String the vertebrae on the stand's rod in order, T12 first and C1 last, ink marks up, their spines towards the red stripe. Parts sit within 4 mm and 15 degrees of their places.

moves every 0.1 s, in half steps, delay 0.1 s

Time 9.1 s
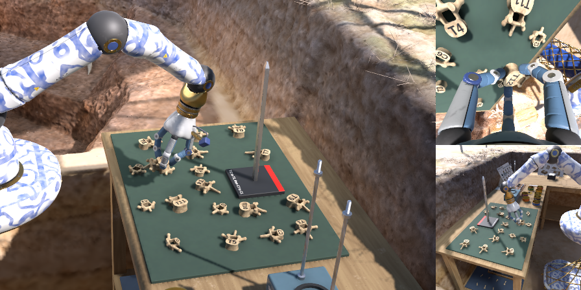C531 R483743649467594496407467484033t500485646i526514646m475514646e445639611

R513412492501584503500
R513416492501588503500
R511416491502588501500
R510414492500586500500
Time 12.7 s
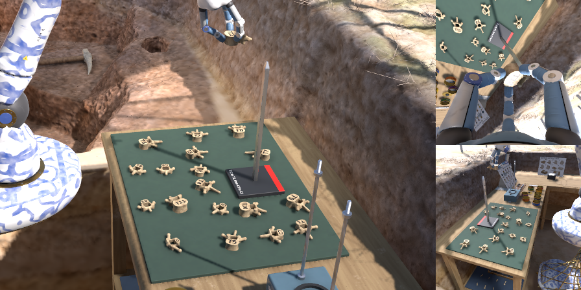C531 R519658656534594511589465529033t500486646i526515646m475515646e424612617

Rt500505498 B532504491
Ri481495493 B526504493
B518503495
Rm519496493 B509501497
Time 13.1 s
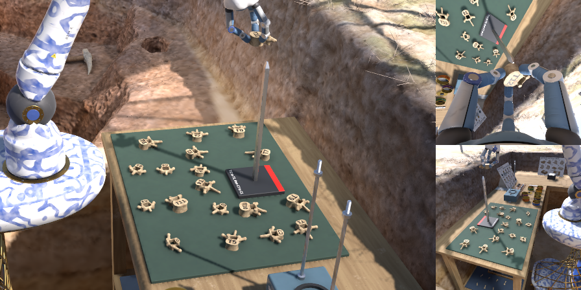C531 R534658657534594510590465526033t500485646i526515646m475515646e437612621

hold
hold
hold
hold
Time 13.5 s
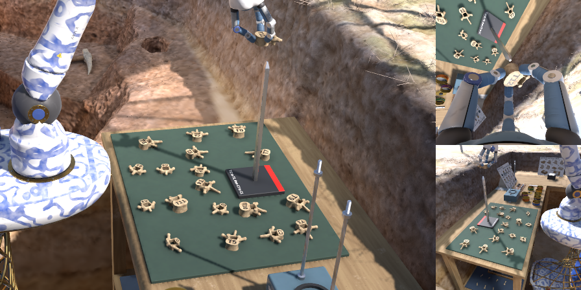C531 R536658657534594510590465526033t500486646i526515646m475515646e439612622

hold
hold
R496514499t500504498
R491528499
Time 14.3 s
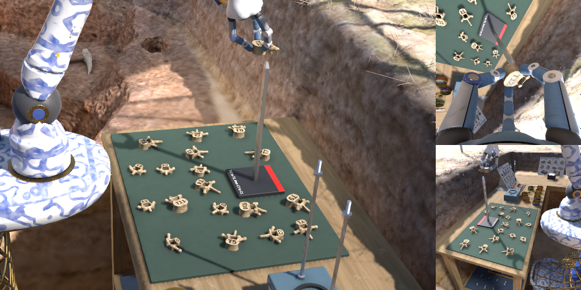C531 R536664657534594510590465526033t500485646i526515646m475515646e438611621

R512504501
hold
hold
R500500500
hold
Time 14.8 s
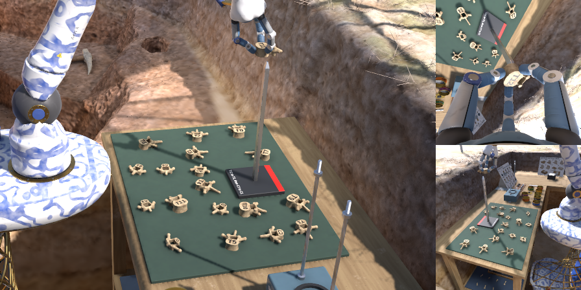C531 R537665657534594510590465526033t500485646i526515646m475515646e440612622

hold
R497512501499500502500
R497528501
R500536500
R498538499502502501500
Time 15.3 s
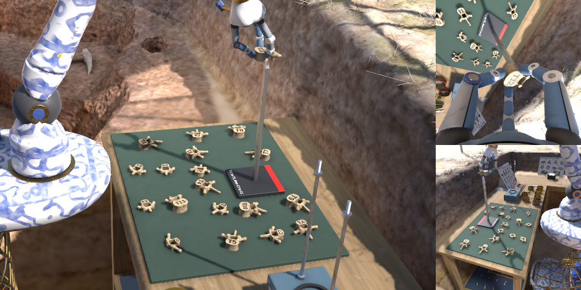C531 R537670658533594509590466526033t500485646i526515646m475515646e440612622

R498540499
R500546500500500500500
R502564501
R502582501
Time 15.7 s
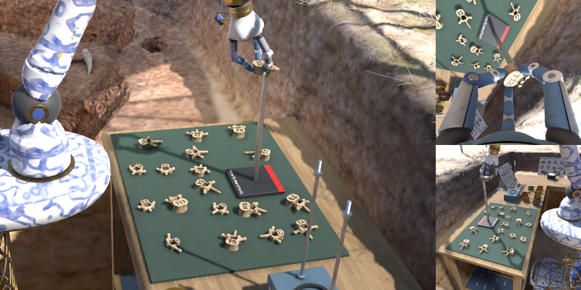C531 R537681658533594509591466525033t500485646i526515646m475515646e440612622

R503596499
R503602499
R502602501
R502604501
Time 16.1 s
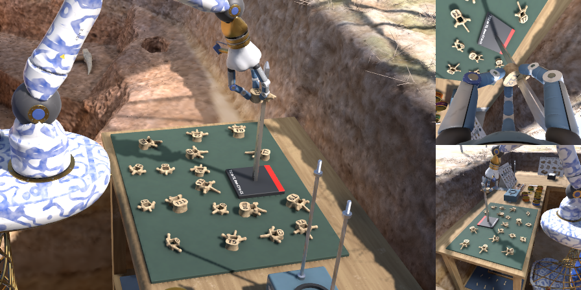C531 R537703658533594509591466525033t500485646i526514646m475515646e445615624

R502604501
R502604501t500504499
R503604499
R503604499
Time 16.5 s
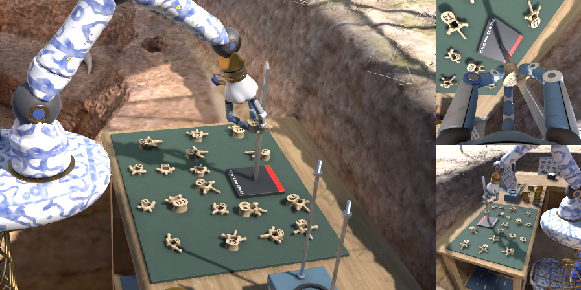C531 R537726658533594509591466525034t500484646i526514646m475515646e454620627

R502602501t500505498
R502600501
R502592501
R503582499
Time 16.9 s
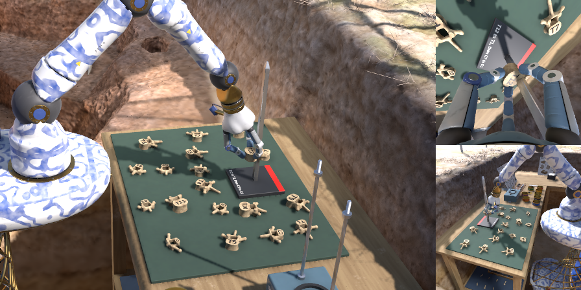C531 R537746658533594509591466525033t500485646i526514646m475515646e461627631

R503566499
R502552501
R502536501
R502524501
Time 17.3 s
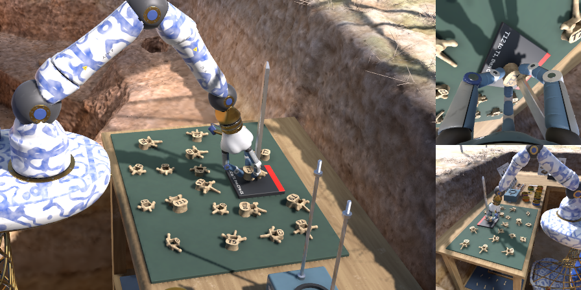C531 R537760658533594509591466525033t500485646i526514646m475515646e469637635

R502512501i480497493
hold
hold
Rt500495499i505503500m495503500
Rt500496499
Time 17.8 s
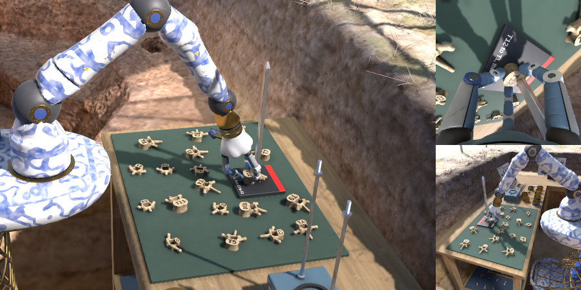C531 R537762658533594509591466525034t500485646i526515646m475515646e469638635

Rt500496499
Rt500494500i505503500m495503500
Rt500493501i506503500m494503500
Rt500492501i506503500m494503500
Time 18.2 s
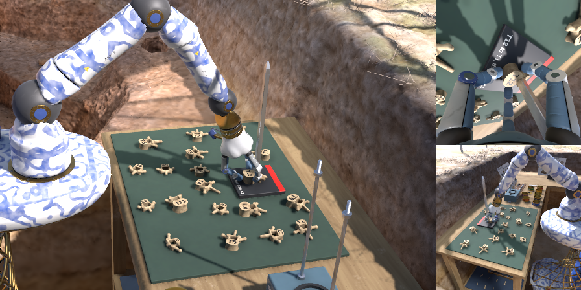C531 R537762658533594509591466525047t500478645i531518646m469518646e470638635

Rt500493501i505503500m495503500
hold
Rt500494501
Rt500493501
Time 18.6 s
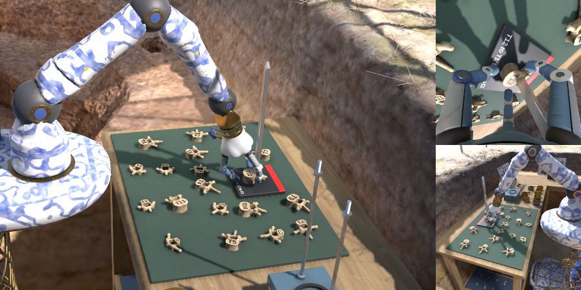C531 R537762658533594509591466525060t500471646i537521646m463521646e469638635

Rt500492502
Rt500491502
R497500498
R482496495t500493502
R465492491t500496502
R454486486500496500500t500500501
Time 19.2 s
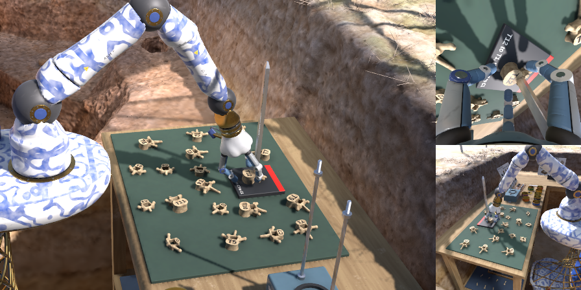C531 R536761657533594509591466525063t500467647i537521646m463521646e469636635

R450482481500490500500t500505500
R462480470500482500500t500505499
R485480458500472500500
R505480446499454502500
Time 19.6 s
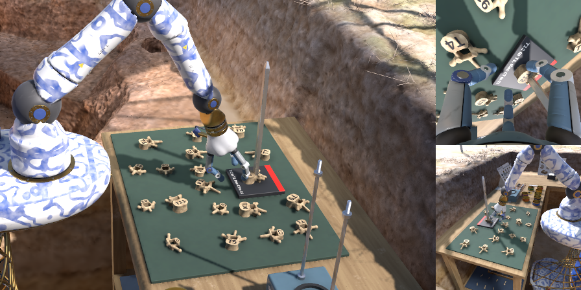C531 R526758653533594512588465532062t500468648i537521646m463521646e464630630

R517478439499440502500
R520478439502438501500
R512480443502442501500
R496484452502448501500
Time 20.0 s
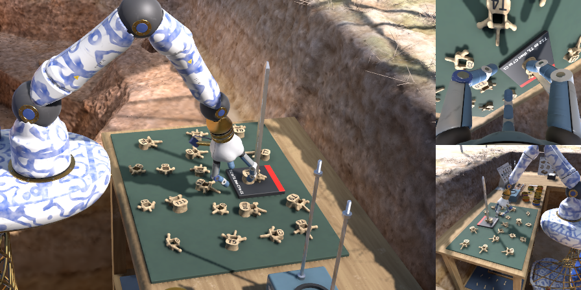C531 R528753641526594523569466564061t500470647i537521646m463521646e467630603

R484488460502452501500
R481488461501452498500
R479488459500452500500
R475490462502454501500e482528430
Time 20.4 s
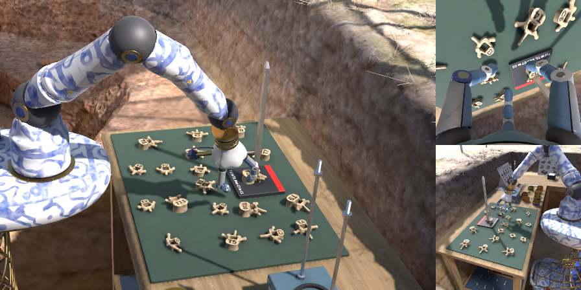C531 R526750632516594531540465585061t500470647i537521646m463521646e465635582

R469492467502452501500e483528436
R452494475499442502500
R436498484499430502500
R429500491502426501500
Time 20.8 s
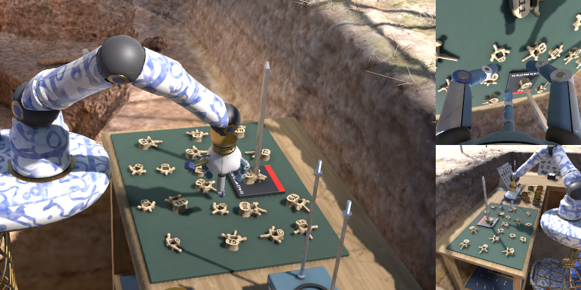C531 R516747624501594534499466594061t500470647i537521646m463521646e460640566

R428502492501430503500
R431504495499442502500
R439508497499458502500
R458518498499476502500
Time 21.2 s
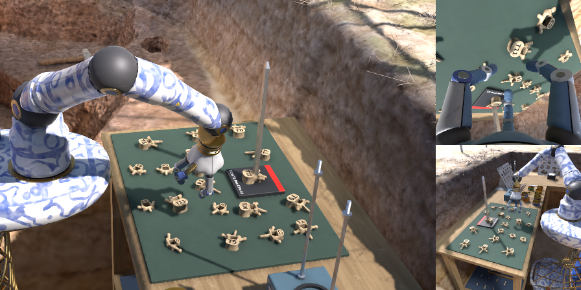C531 R501748622486594531456466583061t500470647i537521646m463521646e458642562

R477528499502488501500
R490528501502494501500
R498522499
R500514500
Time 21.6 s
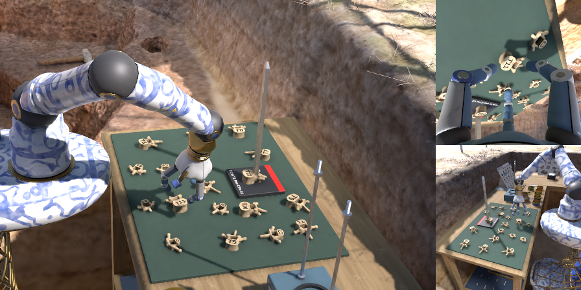C531 R496753622482594530448465578061t500470647i537521646m463521646e459644561

hold
hold
hold
R496514502t500506499i496498500m504498500
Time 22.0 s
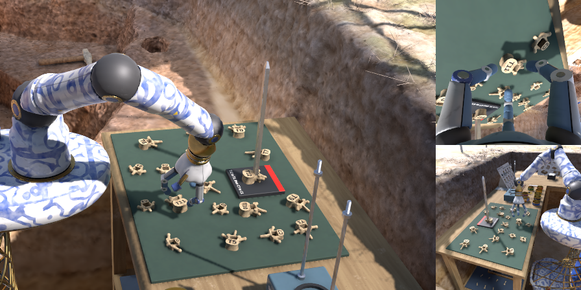C531 R496755622482594530448465578061t500470647i537521646m463521646e460645561

R492528504500502500500
R492536504t500506499i496498500m504498500
R496536502t500505500i496498500m504497500
R499530502t500504500i496498500m504497500
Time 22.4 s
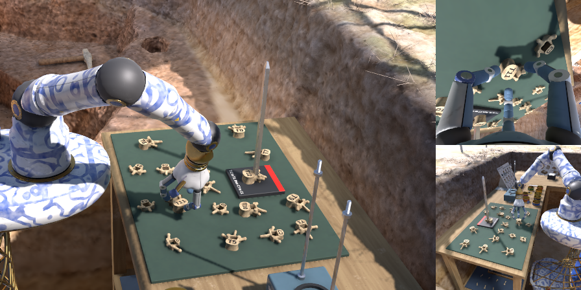C531 R495762623482594530449465579051t500477646i533519646m467519646e463649562

R500520500t500504500i496498500m504498500
R500510500t500504500i496498500m504498500
Rt500504500i496498500m504498500
Rt500504500i496498500m504498500
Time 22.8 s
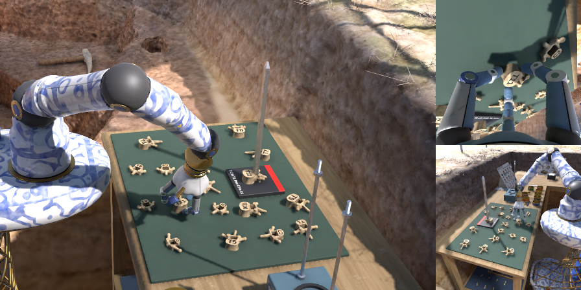C531 R495765623482594530449465579040t500482646i528517646m472516646e464650562

Rt500504500i496497500m504498500
Rt500504500i496497500m504498500
Rt500501499i498499499m502499499
Rt500505497i492496497m508495497
Rt500510495i487492495m513492495
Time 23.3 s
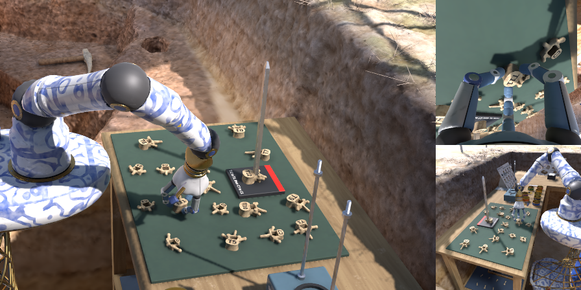C531 R495765623482594530449465579035t500484647i526515647m474515647e464650562

Rt500511495i485491494m515492494
Ri486492494
R500496500
R500482500e490494493
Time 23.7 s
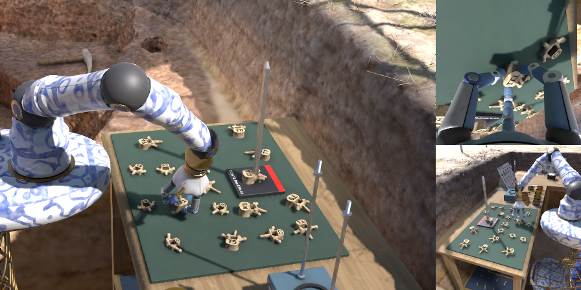C531 R495765623482594530449465579032t500485646i525514646m475514646e464650562

R503464499
R512446496500502500500
R524434492500506500500
R545422487500518500500
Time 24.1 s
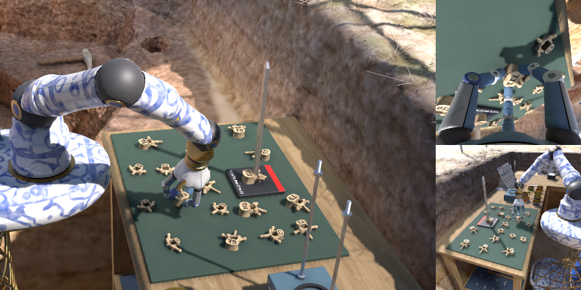C531 R496756622483594530450466580032t500485646i525514646m475514646e459645561

R564414480500530500500
R573410477500546500500
R575408478502560501500
R572404486502566501500
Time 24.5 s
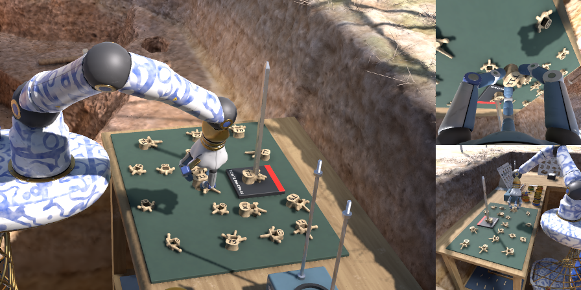C531 R511737618492594533474466590032t500485646i525514646m475514646e453636564

R568400493500566500500e474454531
R561396503500566500500e473450540
R553394514500568500500e474446553
R543394529500566500500i486494494
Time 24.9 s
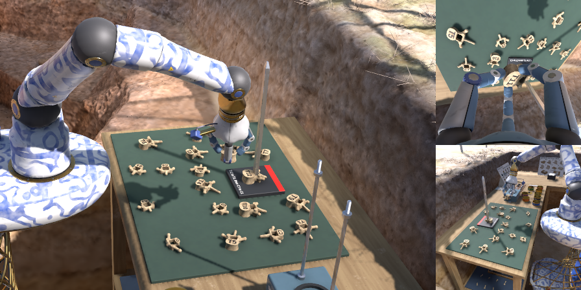C531 R525714617508594534520465591032t500485646i525514646m475514646e448625573

R531396543501564498500
R521398555501566498500
R512398564500566500500
R503402574500566500500
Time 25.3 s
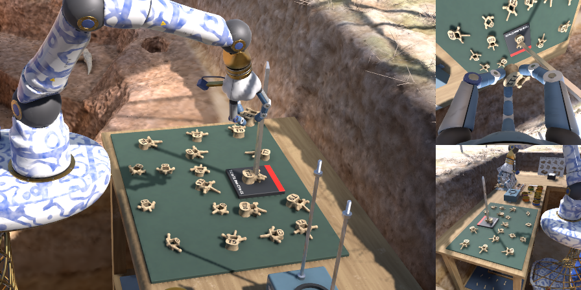C531 R531694625522594528557465574032t500486646i525515646m475514646e442616585

R495408579500564500500
R493414578501556498500
R495424572501546498500
R500440560500532500500
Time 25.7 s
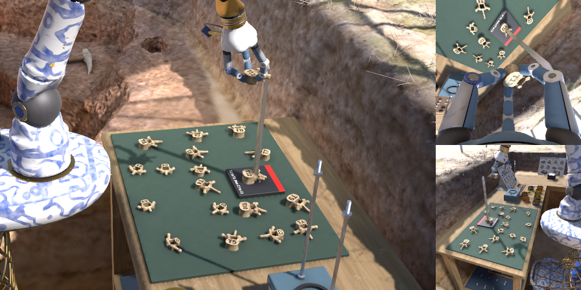C531 R531674642531594516584465541032t500486646i525515645m475514646e436610602

R506456552500518500500
R519478544500510500500
R529496536
R528506526
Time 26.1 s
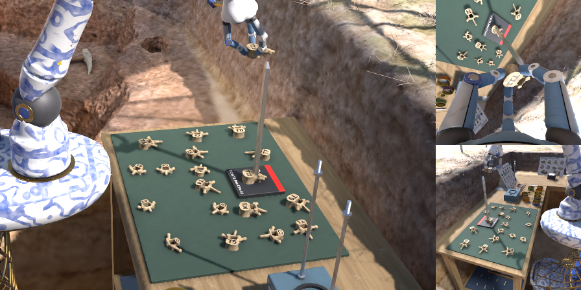C531 R532664653533594510590466526032t500486646i525515645m475514646e440611608

R520506516
R510502507
R503500502
Ri486493495m515494494
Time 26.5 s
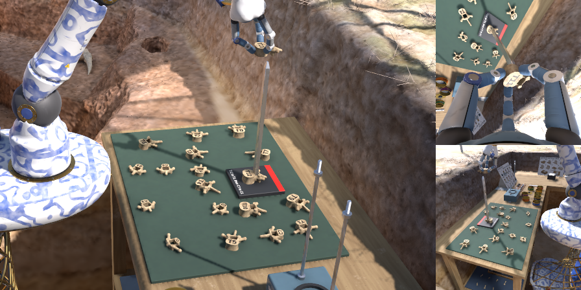C531 R537665657533594510590466525032t500486646i525515645m475514646e447614610

R500500500
hold
R500500500
R500502500
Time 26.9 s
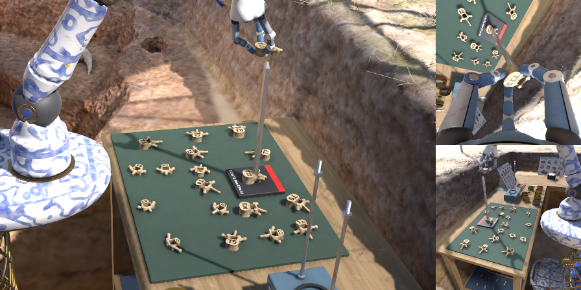C531 R537665658533594510590466526032t500486646i525515646m475514646e447614609

R499514502497500505500
R499528502493500507500
R502536501494500506500
R500540500
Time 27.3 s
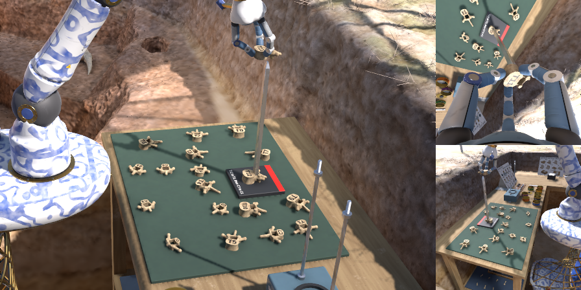C531 R537669658530595508591469526032t500486646i525515646m475514646e449615610

R498544499
R500550500e505504489
R500568500
R500590500
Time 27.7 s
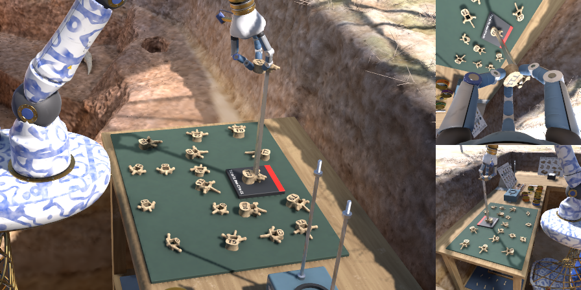C531 R537678658529595507592470527032t500486646i525515646m475514646e450616609

R498602499
R498606499
R500606500
R500608500
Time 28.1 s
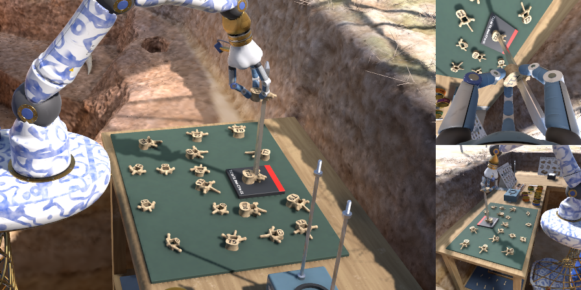C531 R537700658529595507592470527032t500486646i525515646m475514646e454618609

R498608499e538530501
R498608499
R500606500
R500604500
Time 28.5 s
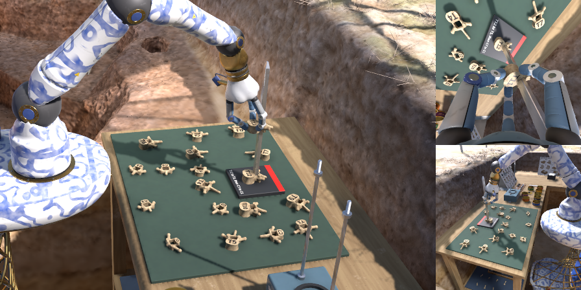C531 R537724658529595507592470527032t500486646i525515646m475514646e462625610

R498598499
R498588499
R500572500
R500556500
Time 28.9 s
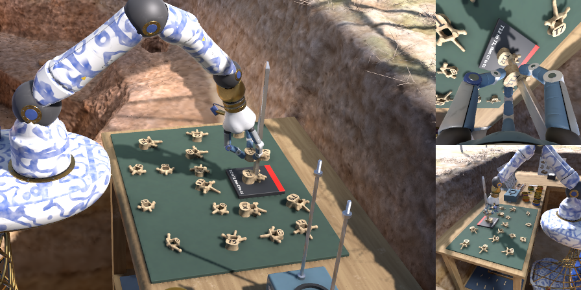C531 R536748658529596507592470527032t500486646i525515646m475514646e471634616

R500538500
R501524498
R500512500
hold
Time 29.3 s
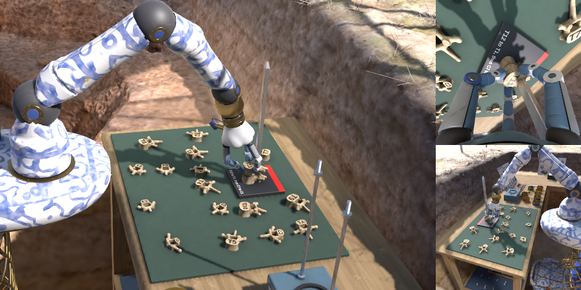C531 R536756658529596507592470527032t500486646i525515646m475514646e474638619

hold
hold
Rt500496499i505503500m495503500
Rm496502500
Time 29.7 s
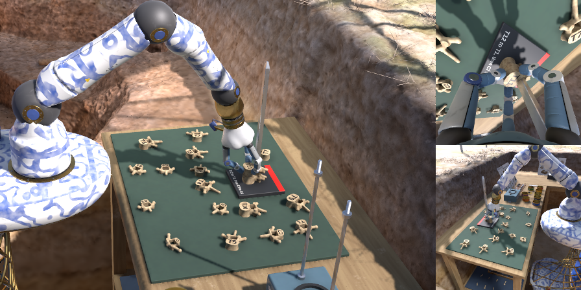C531 R536756658529595507592470527033t500486645i526515646m475515646e473637619

Rt500496499
Rt500495499i505503500m495503500
Rt500493501i506503500m494503500
Rt500491502i507504501m494504501
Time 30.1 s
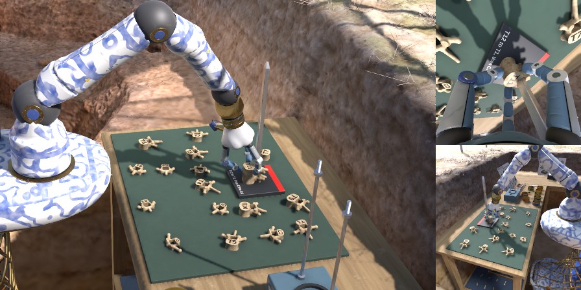C531 R536756658529595507592470527047t500479644i532519646m469518646e473637619

Rm494504501
Rt500496501
Rt500498501
hold
Rm499500500
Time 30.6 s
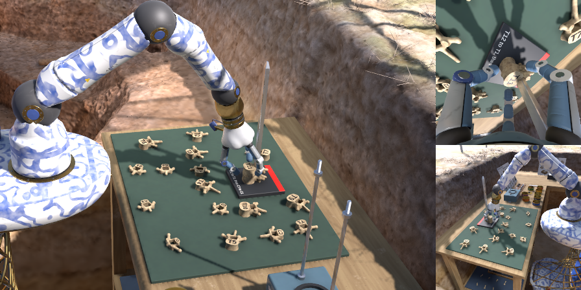C531 R536756658529595507592470527060t500472647i537522647m463522647e473637619

hold
R497498498
R482494495
R463490490
R450484485502506501500
R447482479501514503500
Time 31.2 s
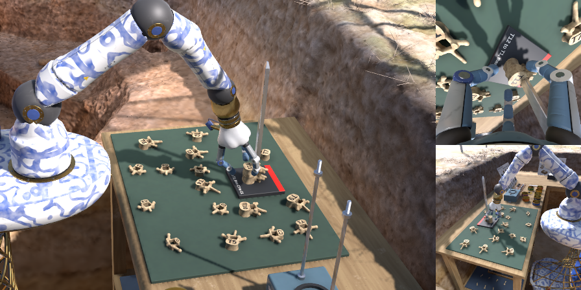C531 R531755657529595507592470526060t500472647i537522647m463521647e469632619

R463482465501520503500e475472488
R484486453502520504500e485482473
R502490443502516504500e493490464
R513490438501512503500
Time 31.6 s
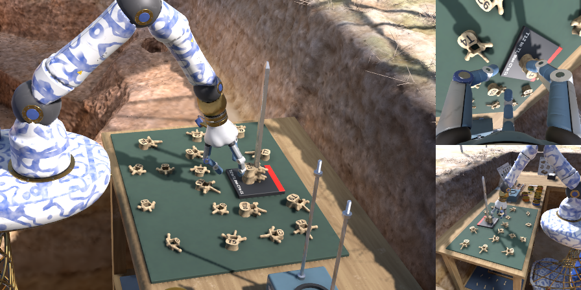C531 R525751648528596505595472513060t500472647i537522647m463521647e465627614

R521490430
R525492423
R528494427
R529498435
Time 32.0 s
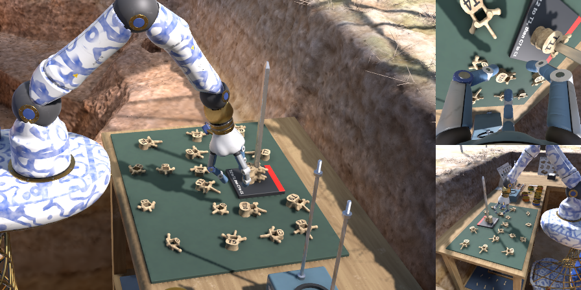C531 R529749632527596504596472509060t500472647i537522647m463521647e465628604

R520510456
R512524475
R506528487
R502524497
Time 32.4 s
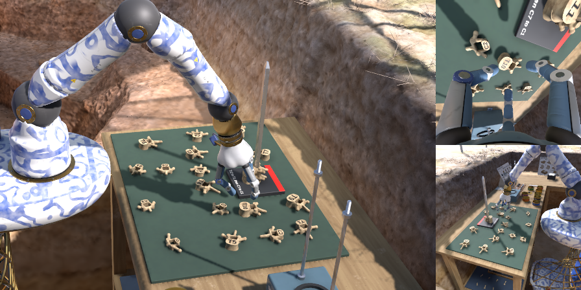C531 R534752624527596503596472509060t500472647i537522647m463521647e468631600

R500514500
hold
hold
hold
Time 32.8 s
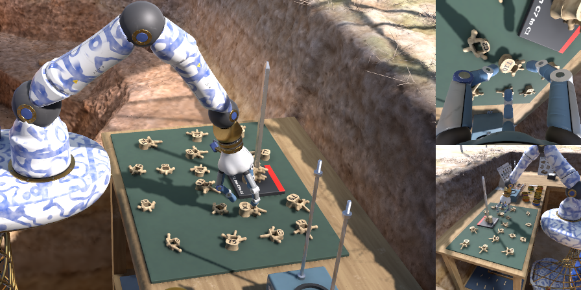C531 R534755624528596503596472509060t500472647i537522647m463521647e468632601

R499516502t500506500i496497500m505497500
R499530502
R500538500t500506500i496497500
R500536500t500506500i495497500m505497500
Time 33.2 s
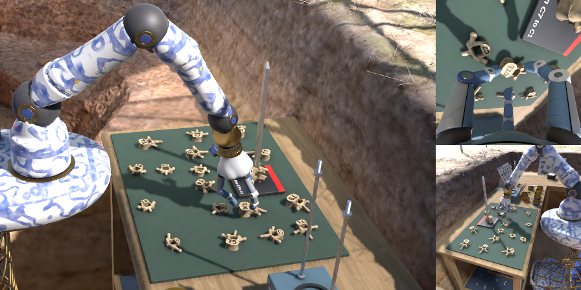C531 R534761624528596503596472509051t500477647i534519647m467519647e471635603

R499528502t500506500i495497500m505497500
R500518500t500506500i495497500m505497500
R500510500t500506500i495497500m505497500
Rt500506500i495497500m505497500
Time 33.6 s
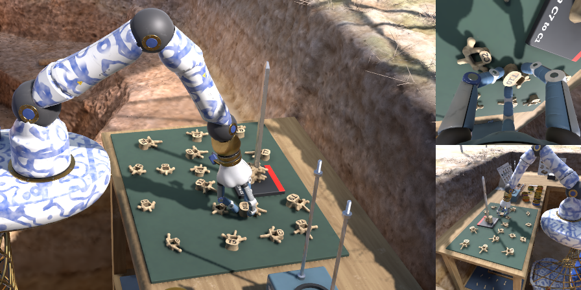C531 R533765624527596503596472509039t500484647i529516647m472516647e473637605

Rt500506500i495497500m505497500
Rt500502500i495497500m502499500
Rt500505497i494497497m506496497
Rt500509495i488494495m512493495
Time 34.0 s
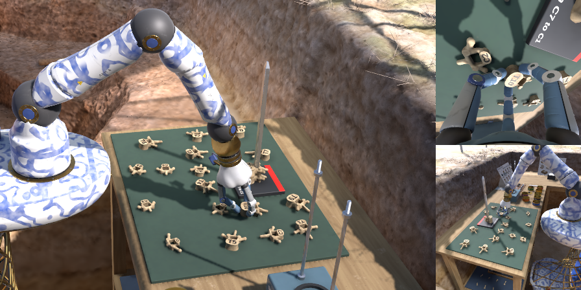C531 R533765624528596503596472509032t500487647i525515647m474515647e473637605

Rt500513492i484491492m517490492
Rt500512493m516491493
Rt500511494
Ri485491494
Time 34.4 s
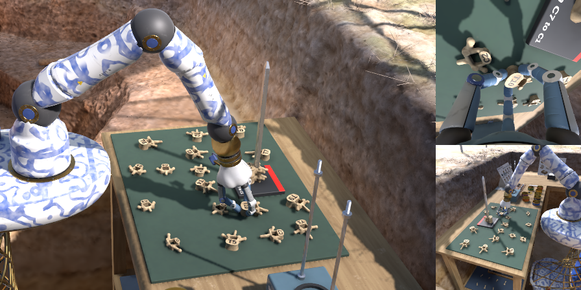C531 R533765624528596503596472509029t500489646i525514646m475514646e474637605

R498496499
R500480500
R502460501e481480478
R499432504e468468469
R500406507
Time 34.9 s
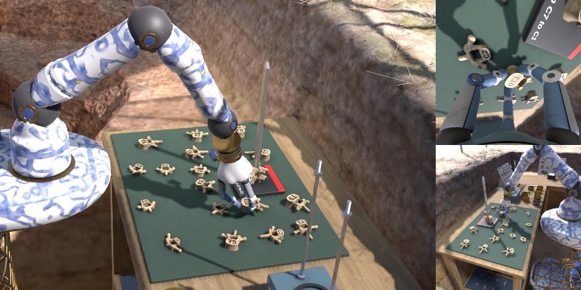C531 R534761624528596503596472509029t500489646i525514646m475514646e471635603

R501390513
R502380518
R503376521
R503376521t500510495i485492494m517492493
